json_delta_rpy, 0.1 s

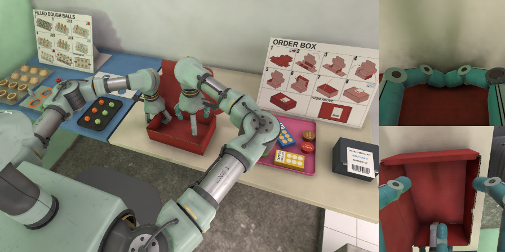R 522 -111 924, 2 1 -100, -81 59 -1, 94, tips 0 -55 147, 47 27 146, -48 28 146. L 562 79 814, 1 -1 -100, 88 48 1, 7, tips 0 11 128, 6 1 128, -14 -10 127. Base. Camera -17 -370 1593, 58 30 -76, 37 -92 -8

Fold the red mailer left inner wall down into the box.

{"right": {"position": {"x": -9.8, "y": 23.6, "z": -2.1}, "rotation": {"roll": 4.2, "pitch": -0.7, "yaw": -2.0}, "grip": 0.67}, "left": {"grip": 0.00}}
